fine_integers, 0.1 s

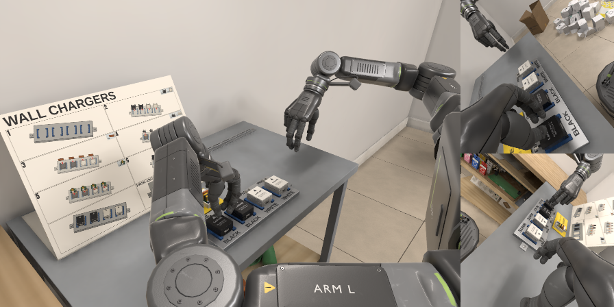R 402 -338 92, 0 0 -100, 28 96 0, 67, tips 15 6 125, 24 88 126, 6 88 125, -10 40 66, -22 39 60. L 485 10 61, -1 1 -100, 30 95 1, 9, tips 15 -35 124, 24 -59 125, 6 -59 125, -10 -40 66, -22 -39 60. Base. Camera 232 551 525, 36 -80 -48, -91 -42 3
40160,-33838,9164,4424,31098,20,6709,1467,581,12480,2376,8817,12606,640,8763,12544,-1023,4034,6643,-2156,3869,5964,48498,996,6074,-4817,-30978,-102,929,1468,-3503,12434,2441,-5928,12519,608,-5935,12529,-983,-4033,6599,-2152,-3888,5963,0,0,0

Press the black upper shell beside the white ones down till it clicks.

40043,-33845,9196,4427,31082,20,6729,1474,590,12482,2373,8768,12602,637,8781,12547,-1026,4040,6647,-2100,3912,5945,47073,-2996,6669,-4828,-30992,-92,956,1486,-3545,12442,2330,-5885,12521,607,-5800,12525,-967,-4014,6657,-2111,-3890,6037,-6,6,1
